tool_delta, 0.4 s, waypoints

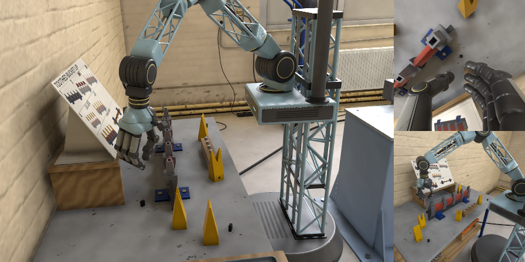R -199 479 986, -10 99 7, -62 0 -78, 21, tips 0 -23 176, 30 21 178, 0 22 178, -30 22 178. Camera 660, -2 37 93, 100 4 0

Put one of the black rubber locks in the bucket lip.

R500501514500500499501t500499500i500500500m500500500r500500500
